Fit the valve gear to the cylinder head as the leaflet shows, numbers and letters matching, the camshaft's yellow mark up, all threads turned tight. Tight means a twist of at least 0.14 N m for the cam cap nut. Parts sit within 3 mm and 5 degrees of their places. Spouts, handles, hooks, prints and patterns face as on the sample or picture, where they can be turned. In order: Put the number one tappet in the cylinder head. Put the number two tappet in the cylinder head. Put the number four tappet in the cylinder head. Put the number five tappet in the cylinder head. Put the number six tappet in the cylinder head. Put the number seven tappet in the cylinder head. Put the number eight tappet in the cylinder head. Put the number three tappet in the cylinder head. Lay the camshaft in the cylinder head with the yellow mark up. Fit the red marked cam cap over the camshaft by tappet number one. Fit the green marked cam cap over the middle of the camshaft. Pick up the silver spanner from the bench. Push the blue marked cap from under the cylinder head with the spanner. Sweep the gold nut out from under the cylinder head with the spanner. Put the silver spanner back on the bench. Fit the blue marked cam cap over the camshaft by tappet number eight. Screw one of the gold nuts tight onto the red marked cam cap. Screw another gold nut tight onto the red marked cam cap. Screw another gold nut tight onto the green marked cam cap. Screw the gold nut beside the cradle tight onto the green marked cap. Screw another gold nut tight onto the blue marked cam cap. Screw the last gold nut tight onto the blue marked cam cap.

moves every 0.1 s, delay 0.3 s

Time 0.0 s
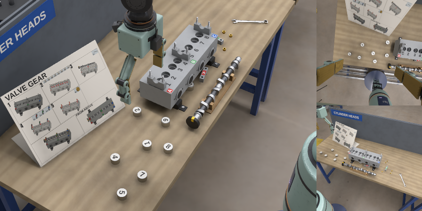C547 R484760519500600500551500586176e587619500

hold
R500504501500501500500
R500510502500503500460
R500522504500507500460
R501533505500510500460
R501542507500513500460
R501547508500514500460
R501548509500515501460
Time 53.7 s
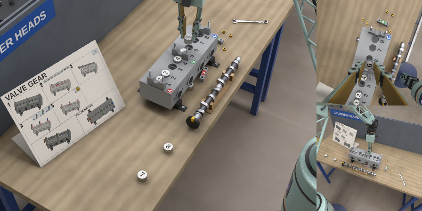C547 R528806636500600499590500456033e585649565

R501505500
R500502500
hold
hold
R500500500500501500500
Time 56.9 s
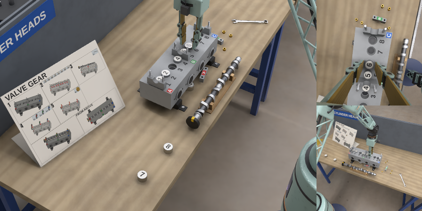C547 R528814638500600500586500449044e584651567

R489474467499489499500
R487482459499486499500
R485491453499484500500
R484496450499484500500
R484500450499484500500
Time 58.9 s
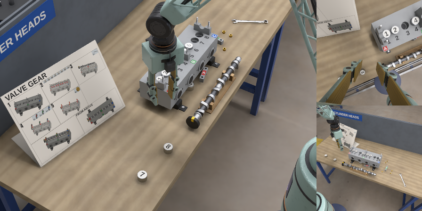C547 R499808545501600502586498550055e573637515

R485521453498485501500
R485521453498485501500
R484522453498484501500
R485522453498484501500
R486523456498486501500
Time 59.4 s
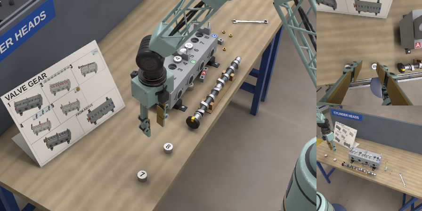C547 R491819520501600502569498573055e561642504

R487524462498488501500
R491526473498491501500
R495526484498495501500
R498521493498498501500
R499514498
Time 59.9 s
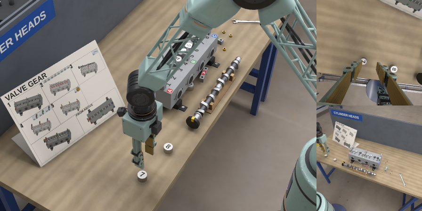C547 R484831497500600502547498588055e548650492

R500507500
R500502500499500500500
hold
hold
R499506500
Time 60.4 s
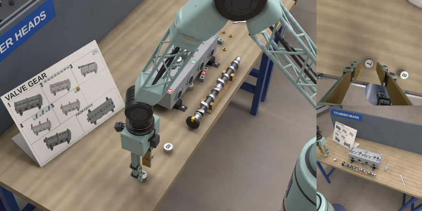C547 R483840494500600501544500590055e543654492

R498511500
R498513500
R500510500500500500460
R500506500500500501460
R500503500500500501460
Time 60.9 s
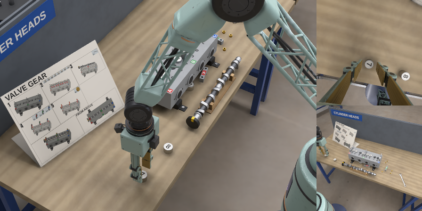C547 R482843494500600500544500590055e540656492

R500501500500500500460
R500501500500500500462
hold
hold
hold
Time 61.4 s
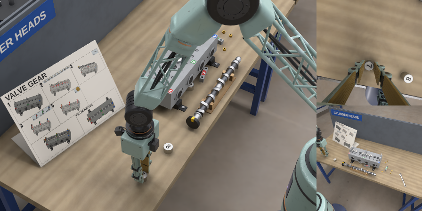C547 R482845494500600500544500590034e539657492

hold
R500496501
R501490504500499500500
R504482512500497500500
R507477521500494500500
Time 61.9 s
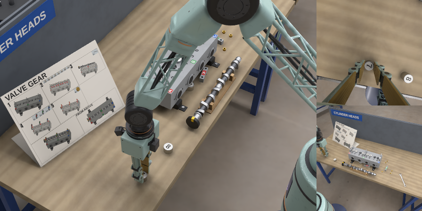C547 R482845494500600500544500590033e540657492

R511474532500491499500
R514474540500489499500
R515475545500488499500
R516475546501488499500
R516475545502488499500
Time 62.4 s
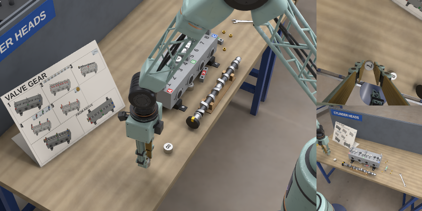C547 R487832507499600499532501595033e551649501

R516475545502488499500
R515475546502488499500
R515476545502488499500
R515475545502488499500
R515475546502488499500
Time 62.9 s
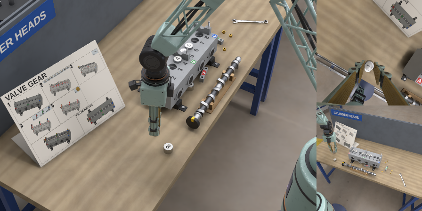C547 R495820530499600498511502599033e563642511

R515475546502487499500
R515475546502487499500
R516477546502488499500
R515479547502488499500
R516485548502487498500
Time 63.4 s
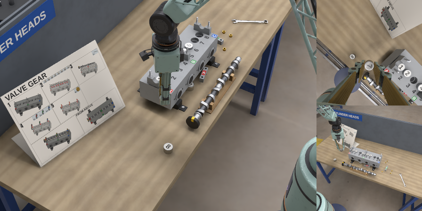C547 R503806554499600498487501599033e576637521

R516490549502487498500
R516493551502486499500
R517494552502486500500
R517496551502486500500
R517496551502486499500
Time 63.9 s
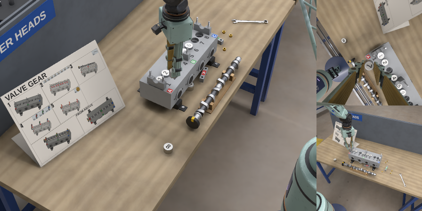C547 R513797583500600498461501592033e586635532

R517497552502486499500
R517498553502486499500
R517500552502487499500
R517503550502487499500
R516510549503487500500
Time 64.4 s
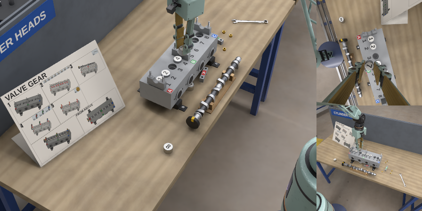C547 R522795611499600498438501578033e589639546

R515516548503487500500
R515522546502488499500
R514526543502488499500
R511528536502490500500
R508526526503493500500
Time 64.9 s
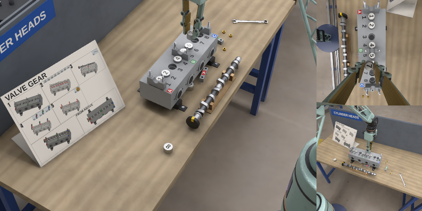C547 R531800637500600498421501561033e589646563

R504521515503496500500
R502514506
R501507501
hold
R499500500
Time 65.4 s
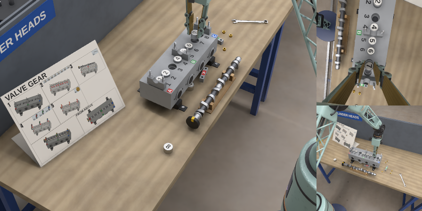C547 R535812649500600499414500551033e588653573

hold
R500500500499501500500
R500502500500507500500
R500503500500513500500
R500504499500509500500
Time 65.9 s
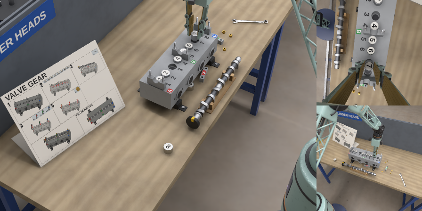C547 R535813649500600500414500551033e587654574

R500504500500503500500
R500505500
R500507500
R500507500
R500507500
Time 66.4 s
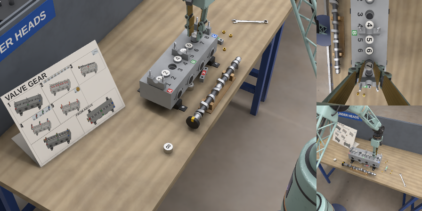C547 R535815649500600500421500562033e587655575

R500507500
R500506501
hold
R500501500
hold
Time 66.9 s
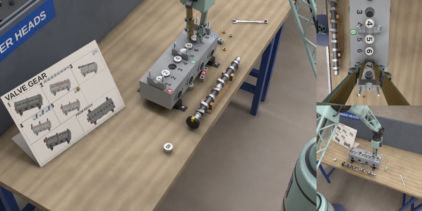C547 R535819649500600500421500562033e586656576

hold
R500500501500500500511
R500499500
hold
hold
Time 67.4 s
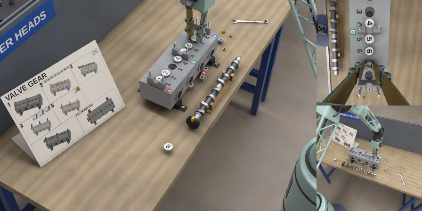C547 R535819649500600500421500562033e586656576

hold
hold
R500499500
hold
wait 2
R500496500
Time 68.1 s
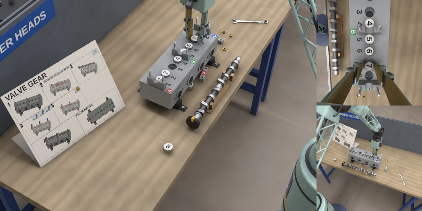C547 R535819649500600500421500562044e586656576

R500490499500501500511
R498481492500503500500
R496475484500506500500
R493472472500509500500
R491473463499513500500
R489476456499515500500
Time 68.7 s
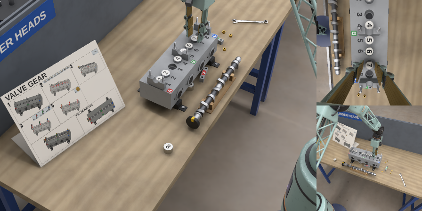C547 R535813647500600500424500564053e588652571

R489480454499516500500
R488486451499517500500
R488492450498518500500
R487499450498518499500
R487504450498518500500
